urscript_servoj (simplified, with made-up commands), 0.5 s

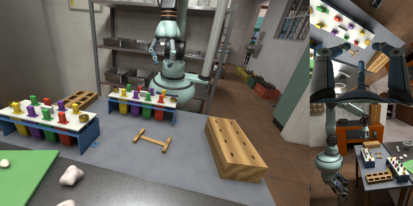R joints -3 -8 119 3 60 -95, 337 34 257, 2 6 -100, -11 99 6, 59, tips 0 -38 146, 33 19 146, -32 19 146. Torso joints 280. Base. Camera 947 177 383, -86 -24 -45, -31 95 8
servoj([-0.0595, -0.1392, 2.0814, 0.0569, 1.0448, -1.6495])
rq_move(149)
set_thumb([0.000, -0.038, 0.146])
set_index([0.033, 0.019, 0.146])
set_middle([-0.032, 0.019, 0.146])
set_torso([0.280])
set_base([0.000, 0.000, 0.0000])

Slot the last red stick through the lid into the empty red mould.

halt
